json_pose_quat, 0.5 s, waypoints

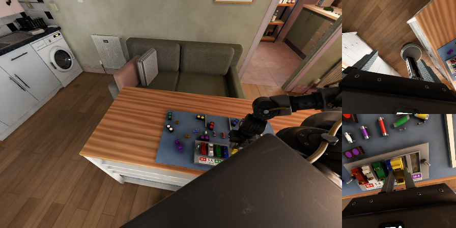R 222 -489 105, 0 0 -100, -63 -78 0, 25. L 462 432 568, 0 0 -100, 0 -100 0, 110. Base. Head -29 50. Camera 117 -37 742, 57 -31 -76, -48 -88 0
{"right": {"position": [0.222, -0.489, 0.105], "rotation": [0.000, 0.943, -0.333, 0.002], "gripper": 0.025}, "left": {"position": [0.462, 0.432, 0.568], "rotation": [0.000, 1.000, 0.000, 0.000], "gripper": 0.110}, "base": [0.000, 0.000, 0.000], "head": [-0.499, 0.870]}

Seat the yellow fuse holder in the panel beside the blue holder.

{"right": {"position": [0.205, -0.494, 0.079], "rotation": [-0.001, 0.945, -0.326, -0.001], "gripper": 0.000}, "left": {"position": [0.463, 0.432, 0.568]}}
